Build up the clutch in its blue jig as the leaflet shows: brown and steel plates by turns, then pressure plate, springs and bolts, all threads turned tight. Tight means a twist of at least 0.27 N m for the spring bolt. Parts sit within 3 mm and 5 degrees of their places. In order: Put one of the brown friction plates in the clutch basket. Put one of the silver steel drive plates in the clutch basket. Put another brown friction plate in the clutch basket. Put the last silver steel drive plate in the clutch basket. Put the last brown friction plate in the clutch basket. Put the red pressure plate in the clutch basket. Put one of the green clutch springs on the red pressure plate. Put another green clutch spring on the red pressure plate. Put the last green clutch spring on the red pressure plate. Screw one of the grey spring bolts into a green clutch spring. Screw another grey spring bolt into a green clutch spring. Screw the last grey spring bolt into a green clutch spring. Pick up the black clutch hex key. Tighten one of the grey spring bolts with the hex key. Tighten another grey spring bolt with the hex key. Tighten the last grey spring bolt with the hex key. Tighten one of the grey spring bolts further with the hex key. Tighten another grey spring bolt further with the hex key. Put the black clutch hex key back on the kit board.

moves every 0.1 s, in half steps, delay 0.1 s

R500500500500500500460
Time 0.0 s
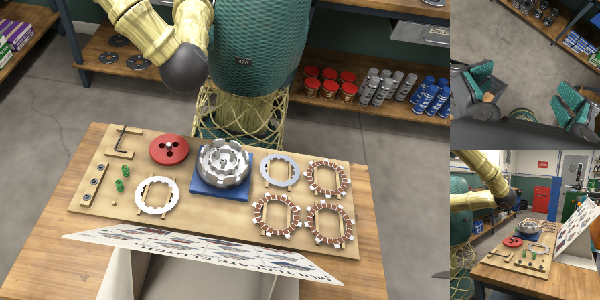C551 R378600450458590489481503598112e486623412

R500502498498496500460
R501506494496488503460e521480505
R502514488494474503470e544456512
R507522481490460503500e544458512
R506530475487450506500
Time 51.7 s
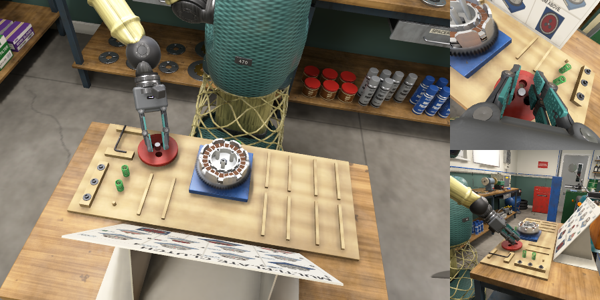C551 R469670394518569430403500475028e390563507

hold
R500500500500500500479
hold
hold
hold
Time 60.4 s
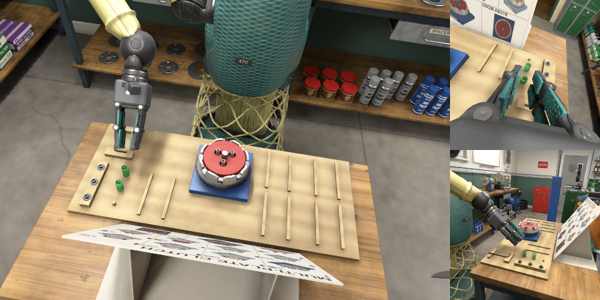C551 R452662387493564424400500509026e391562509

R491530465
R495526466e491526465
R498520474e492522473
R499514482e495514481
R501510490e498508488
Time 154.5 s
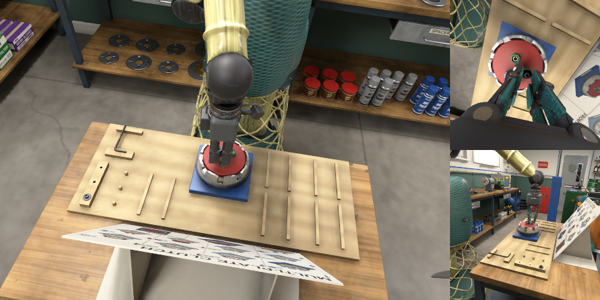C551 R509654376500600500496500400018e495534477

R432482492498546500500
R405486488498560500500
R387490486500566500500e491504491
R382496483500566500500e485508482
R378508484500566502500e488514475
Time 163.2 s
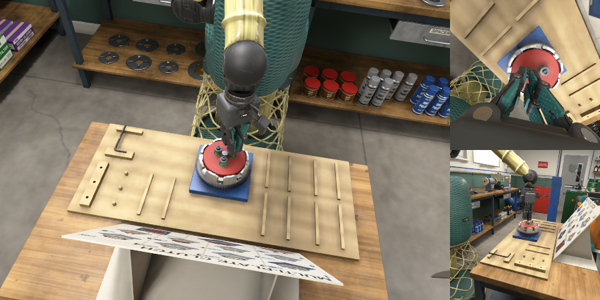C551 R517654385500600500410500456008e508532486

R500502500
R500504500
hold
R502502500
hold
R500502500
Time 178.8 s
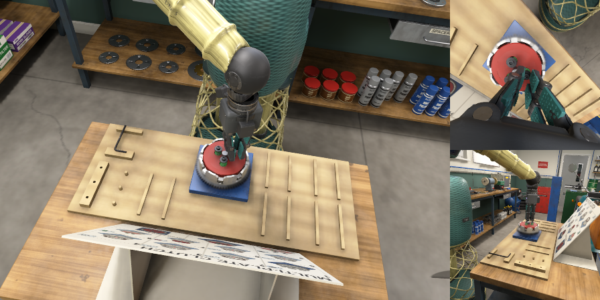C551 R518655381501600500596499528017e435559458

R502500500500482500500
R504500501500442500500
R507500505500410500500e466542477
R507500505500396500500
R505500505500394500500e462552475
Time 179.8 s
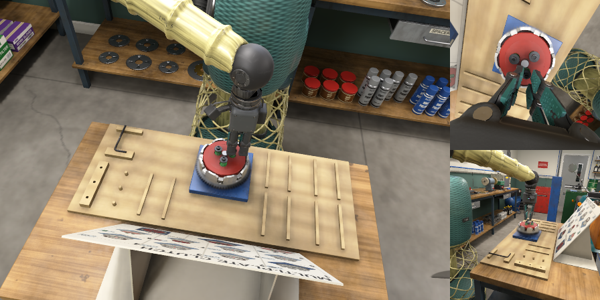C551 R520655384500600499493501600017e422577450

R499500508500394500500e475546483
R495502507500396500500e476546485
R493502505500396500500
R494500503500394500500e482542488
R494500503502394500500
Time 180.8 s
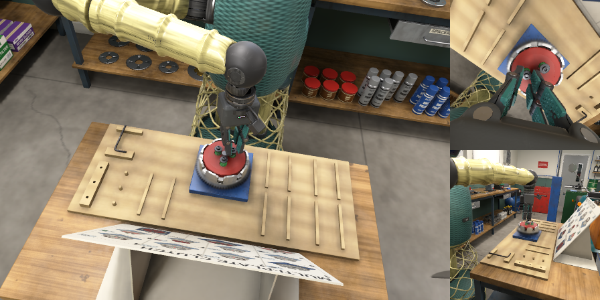C551 R517655385501600500404500472017e412598443

hold
R500498500500500500483
hold
hold
R502500502
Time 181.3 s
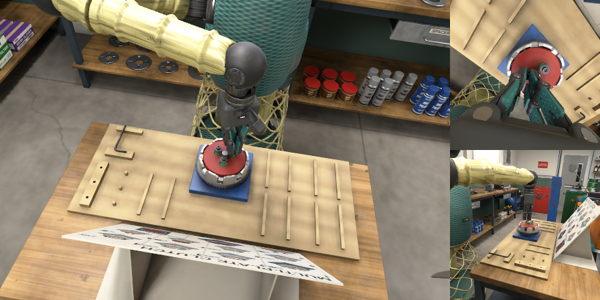C551 R517655385501600500404501471008e412598443

R502500502500518500500
R506500501500558500500e509478505
R508500501498590502500
R510500501498602502500e518458512
R510500499500604500500e518464510
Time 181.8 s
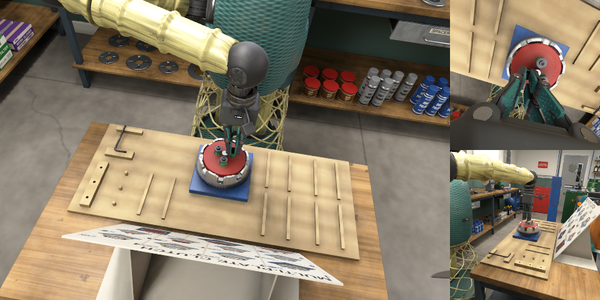C551 R518655385500600500402500518008e414593445

R508500497500606498500e518462512
R507500495500606500500e520458513
R507500495500606500500e524456513
R505500493498604500500e524456515
R503500493498604500500
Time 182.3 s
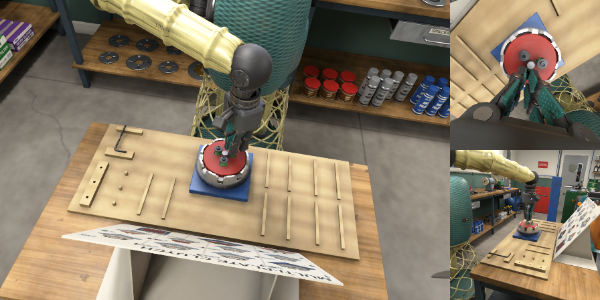C551 R520655384500600500461500592008e419582448

R501500492500606500500e529454518
R499500492500606502500e529456518
R499500492498604502500e531456518
R497500494498604502500e533452521
R495500495498606500500
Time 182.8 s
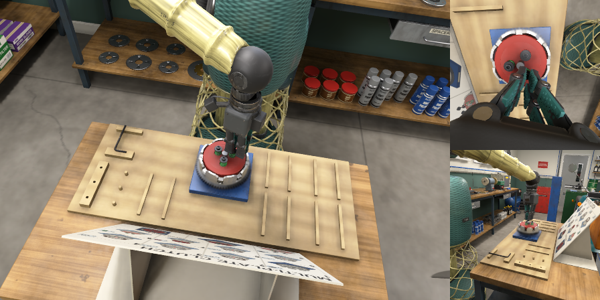C551 R520655382500600500546500589008e426570452

R493500495500606500500e538450525
R493500497500588502500
R496500499500548502500
hold
hold
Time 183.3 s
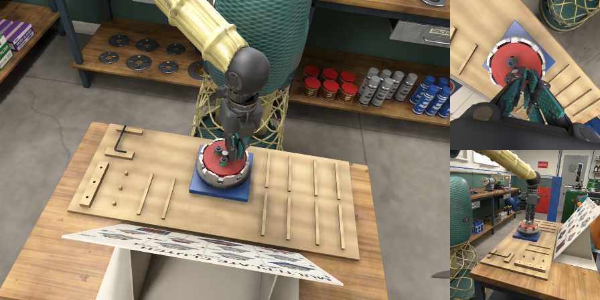C551 R518655381501600500596499528008e435559458

R500500500498500502510
R500500500498500502509
hold
hold
R500498500500496500500e491508495
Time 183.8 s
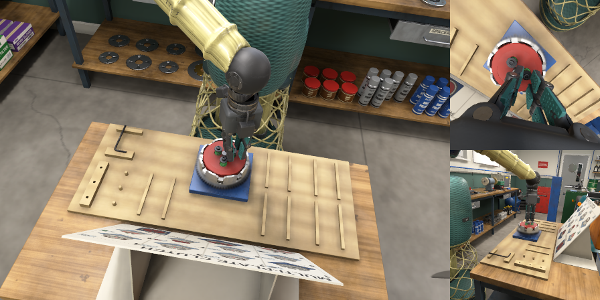C551 R518655381500600499596500528017e435558458

R504498501502464500500e480524487
R507500503502424500500
R507500505500400500500e464546477
R507498507500394500500
R505500507502396500500e464550477
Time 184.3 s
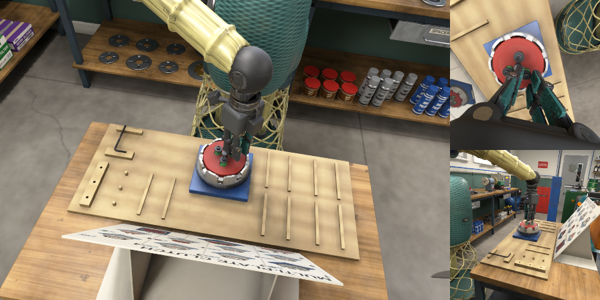C551 R519655382500600500565501576017e430565455

R505500505502396500500e466552477
R503502506500394500500
R501500508500394500500e471546484
R499500510502396500500e471548484
R497500508502396500500e473546484
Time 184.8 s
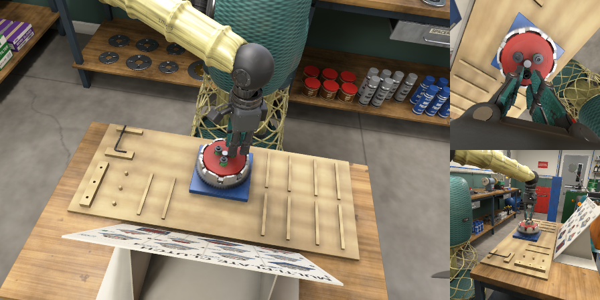C551 R520654384500600499473501596017e421578449

R495500507500394500500e476544485
R495500507500394500500
R495502505502396500500e480544487
R494500503502396500500
R492502499500394500500e482544488
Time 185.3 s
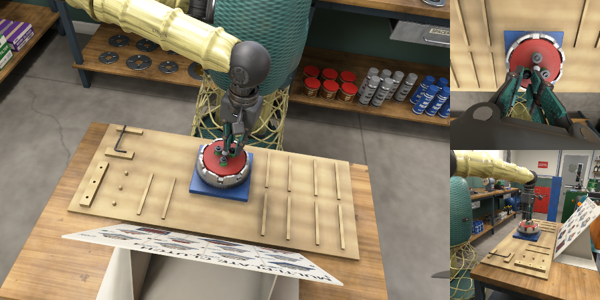C551 R518655386500600500405500532017e415590446

R494500501500398500500e484542488
R496502501500430500500
R500500500500472500500
R500500500
hold
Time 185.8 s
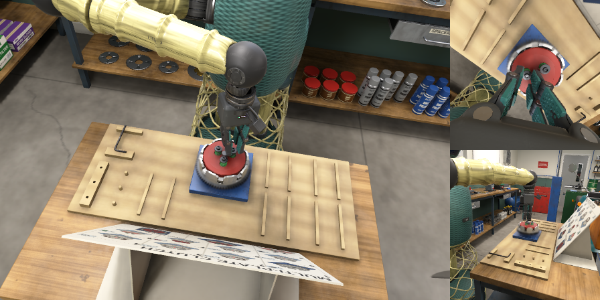C551 R517655386500600499404500472017e412598444

R500500500500500500483
hold
hold
hold
R502500500500504500500
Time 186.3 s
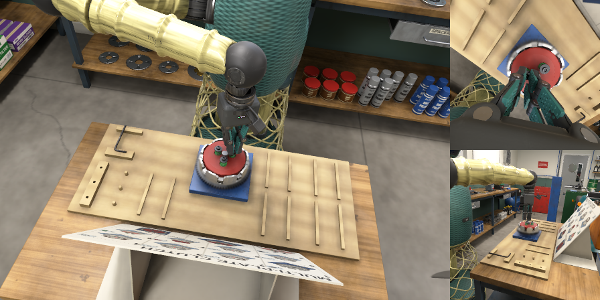C551 R517655385500600499404500472008e412598444

R504500501502536500500
R508500501502576500500e513474504
R510500499500598502500e517468506
R510500499498604502500e520462509
R510500497498606500500e520458511
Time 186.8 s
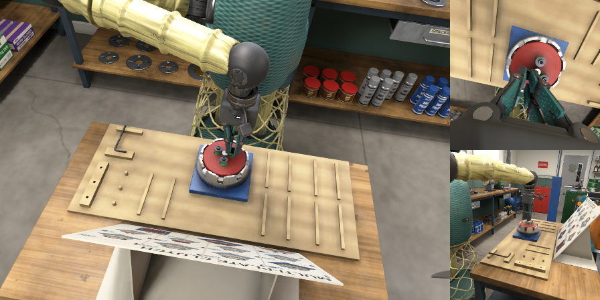C551 R518655385500600500404500527008e414593445

R507500495500606500500e520456513
R507500493500604500500e522458513
R505500493498606500500e522458515
R503500493498606500500
R503500492498604502500e527454516
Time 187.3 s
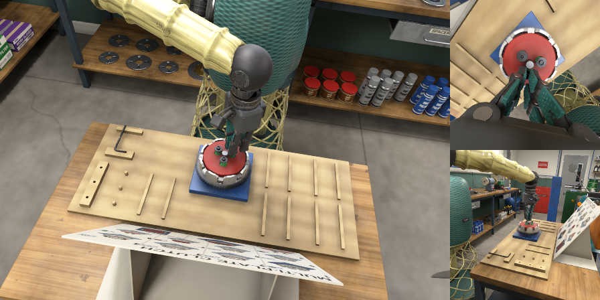C551 R520655384500600500470500595008e420582448

R501500492498604502500e529456516
R499500492498606502500e529454518
R497500492498606500500e529452520
R495500493498604500500e534450523
R493500495500604502500e538450525
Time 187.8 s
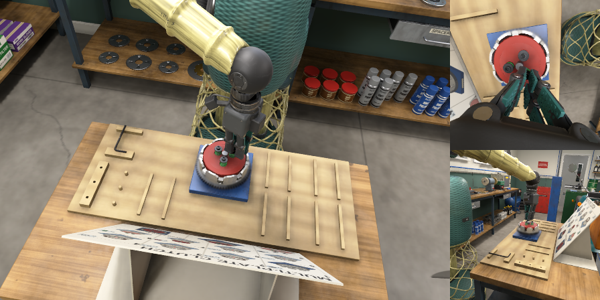C551 R519655382501600500563499578008e427570453

R493500495500602502500
R496500499498570502500e529466518
R498500500498528502500
hold
R500500500
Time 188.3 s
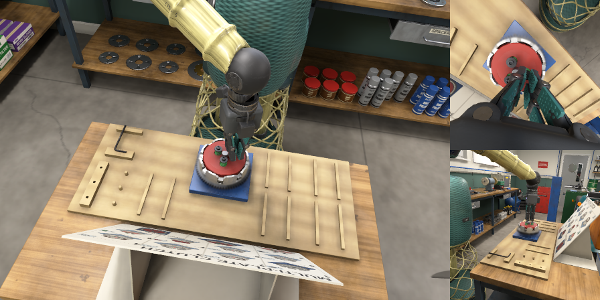C551 R518655381500600500596500528008e434560458

R500500500500500500510
R500500500500500500509
hold
hold
R500500500500496500500
R502500502500464500500
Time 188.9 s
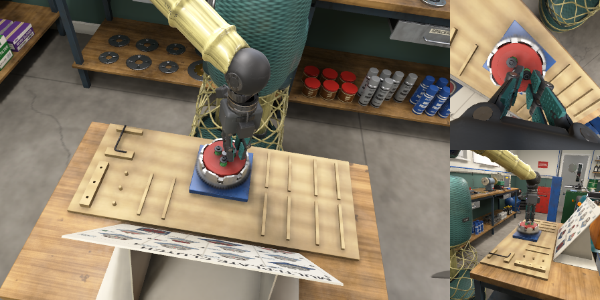C551 R518655381500600500596500528017e434560458

R507498503500424500500e473534482
R507498505500402500500
R507500505500396500500e464550475
R507500507502394500500
R503502508502394500500e468550476
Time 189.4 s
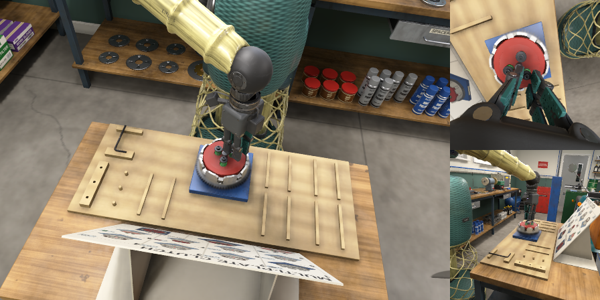C551 R519655382500600500558500581017e428569453

R501502508500394500500e469548480
R501500508500396500500e471548482
R499500508502396500500e475546483
R499502508502394500500e476544485
R497500507502394500500e476544485
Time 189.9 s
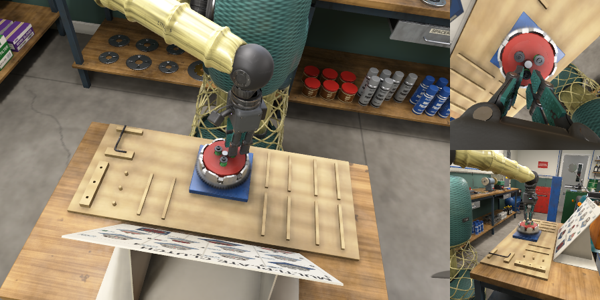C551 R520655384500600500464500593017e420581448

R495500507502396500500
R493500505500396500500e480542489
R494500503500396500500e480544489
R492500501502394500500
R494502499502398500500e484540488
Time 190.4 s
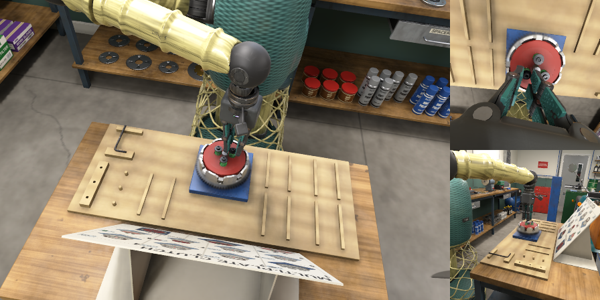C551 R518655386500600500403500522017e414593445

R496502499500430500500
R498502500500472500500
hold
R502498502500500500500
R502500500500500500483
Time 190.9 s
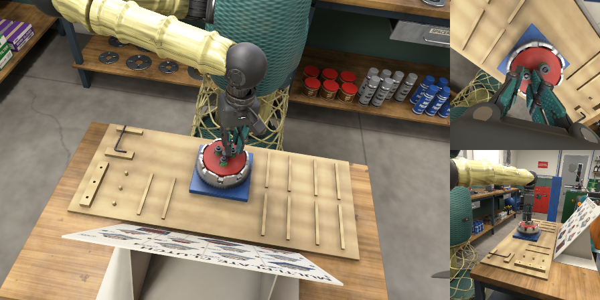C551 R517655386500600500404500472017e412598443

hold
hold
hold
R502498500500502500500
R504498499500536500500
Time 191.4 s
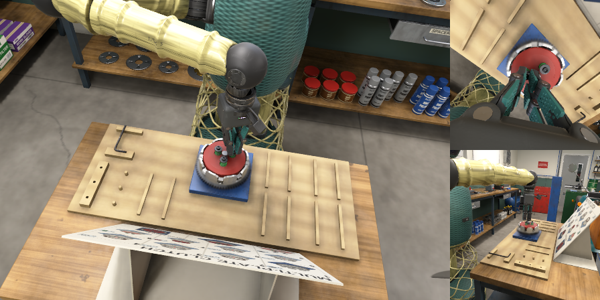C551 R517655385500600500404500472008e412598443

R508498501500576500500e511474506
R510498501498600500500e513468508
R510498499498606500500e518460512
R510498497498606500500e520456511
R509498495500606500500e520456513
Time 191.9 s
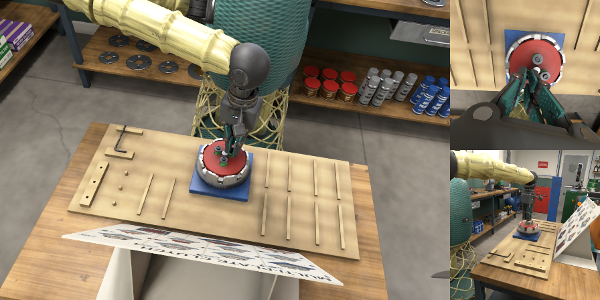C551 R518655385500600500411500546008e415591445

R507498495498606500500e522456513
R507498493498604500500e522456515
R505498493498604500500e524456515
R503498492498606500500
R501498492500606500500e529454518
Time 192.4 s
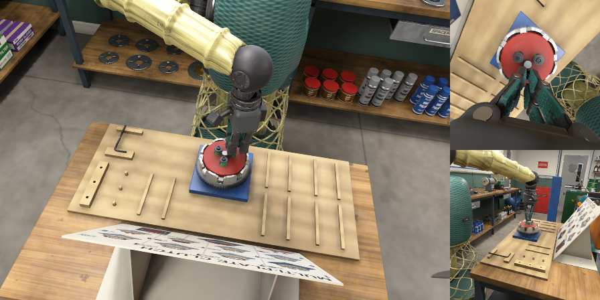C551 R520655384500600500489500599008e421580448

R499498492500604502500e529456518
R497498492498604502500e531454520
R497498492498606502500e533450521
R495498495498606502500e536450523
R493498495498602502500
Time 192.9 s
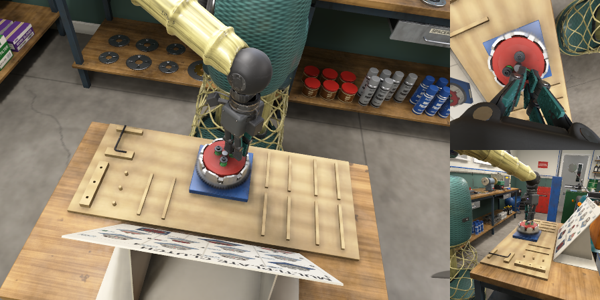C551 R519655382500600500577499564008e428568453

R495498497498568502500
R498498498500528500500
R500498500500506500500
hold
R500498500500498500510
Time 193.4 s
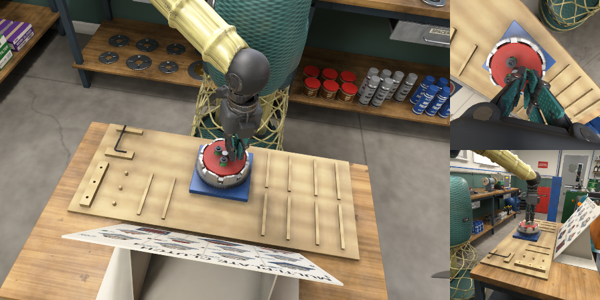C551 R518655381500600500596500528008e434560457

R500498500500498500509
hold
hold
R502500500500498500500
R504500501500466500500e486518490
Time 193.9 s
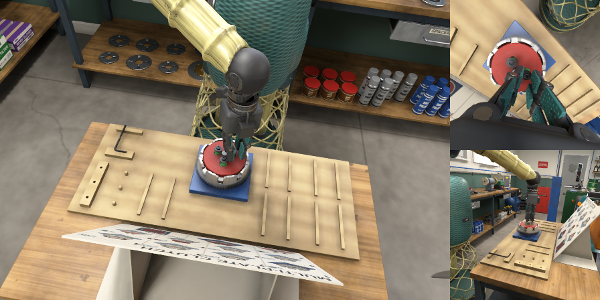C551 R518655381500600500596500529017e434560457

R507500503500424500500
R507500505500400500500e464548475
R507500505500394500500
R505500507502394500500e466550477
R503500508502396500500e469552478
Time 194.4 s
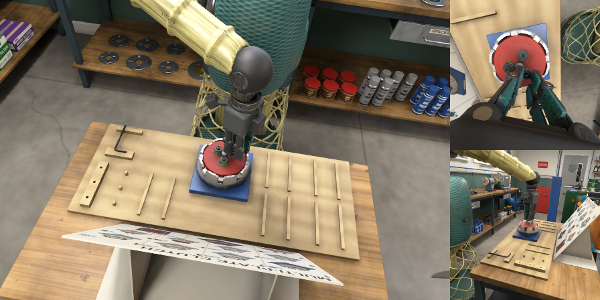C551 R520655382500600500549500587017e427569453

R501502508502396500500e471550480
R501500508500396500500e473546482
R499500508500394500500e473544484
R497500508502394500500e476544485
R497502507502396500500e478544487
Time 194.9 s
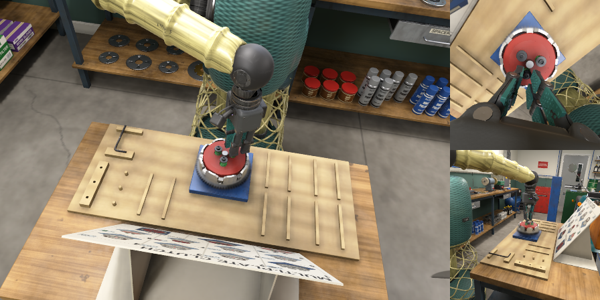C551 R520655384500600500455500589017e419582448

R497500505500396500500
R495500505500394500500e480542487
R495500505502394500500
R492502501502396500500e482544488
R492502499500398500500e484544488
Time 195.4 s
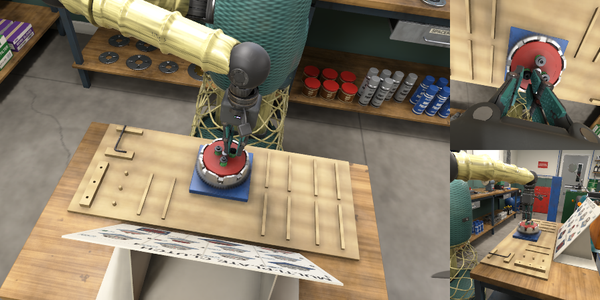C551 R518655385500600500402500522017e414593444

R496502501500430500500
R498500500500472500500
R502498500500494500500
hold
hold
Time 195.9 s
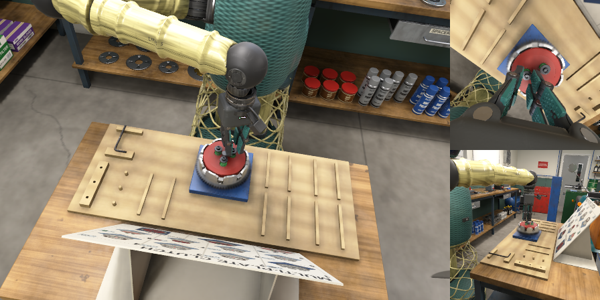C551 R517655385500600500404500471017e412599443

R500500500500502500483
hold
R500500500500500500500
R502500502
R502500502500502500500
R504500501500536500500
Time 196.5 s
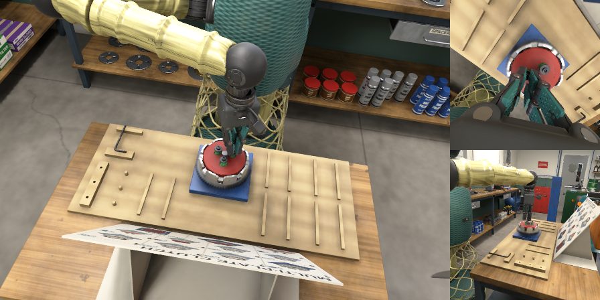C551 R517655385500600500404500472008e412599443

R508500503500578500500e511474506
R510500501500600500500e515468508
R510500501500604500500e518462510
R510500499500604500500e520460509
R510500497500606500500e520458511
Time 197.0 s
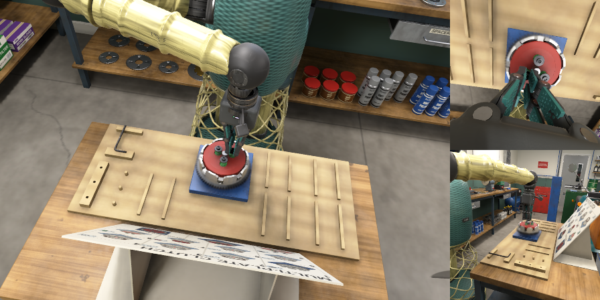C551 R518655385500600500407500537008e415592445

R507500495500606500500e522458513
R507500495500606500500e524456513
R505500493498606502500e524456515
R503500493498604502500
R503500492500604500500e527456516
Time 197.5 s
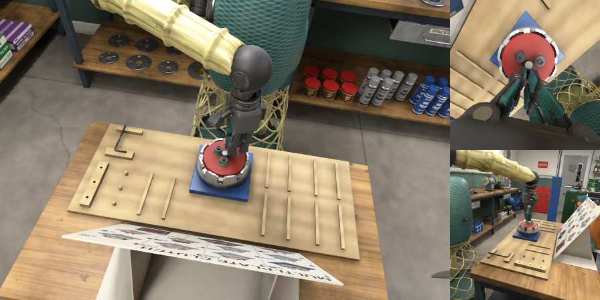C551 R520655384500600500480500598008e420580448

R501500492500606500500e527456518
R499500492498606500500e529454520
R497500494498604502500e531452522
R495500495498604502500
R495500495498602502500e538450525
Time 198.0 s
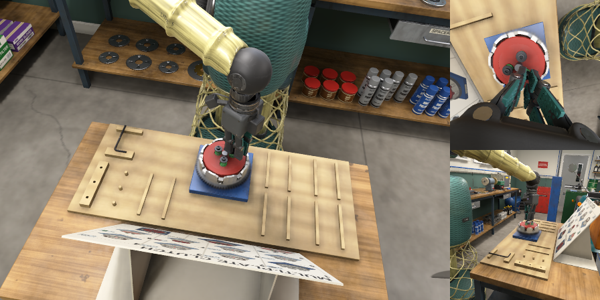C551 R519655382501600500570499572008e428568453

R495500497498570502500
R500500498500528500500
R500500498500506500500
hold
R502500500500500500500
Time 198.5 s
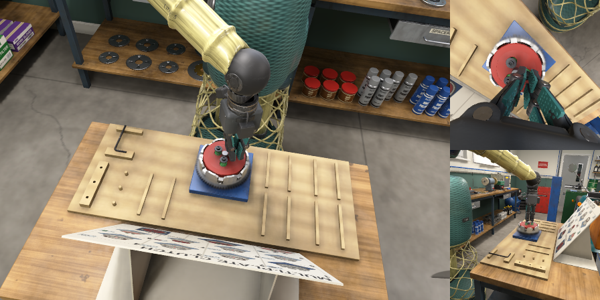C551 R518655381500600500596500528008e433561457

hold
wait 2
R500500500500498500510
R500500500500498500509
hold
hold
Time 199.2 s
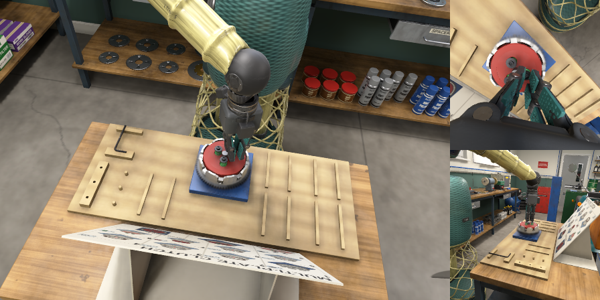C551 R518655381500600501596500528016e433561457

hold
R504500501500472500500
R507498503500430500500e475532483
R505500503500404500500
R505500503500396500500e464548477
